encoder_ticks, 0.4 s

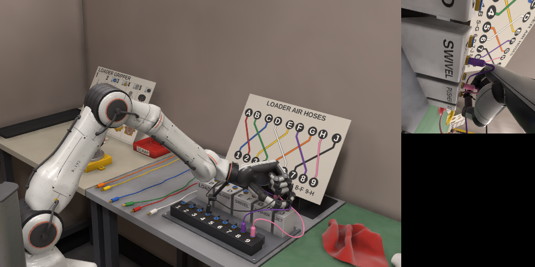R joints 41 32 102 73 -51 -96, 491 -623 111, -41 -82 -40, 87 -49 12, 0, tips 22 53 153, 26 79 156, 9 64 89, -15 61 79, -31 59 72. Torso joints 467. Base. Camera -938 -658 890, 91 21 -36, 23 -97 2
2509,2408,3211,2873,1467,959,0,22,53,153,26,79,156,9,64,89,-15,61,79,-31,59,72,467,0,0,2048

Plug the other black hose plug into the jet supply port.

2511,2421,3216,2859,1455,984,0,28,76,141,32,54,141,9,64,89,-15,61,79,-30,58,73,466,0,0,2048
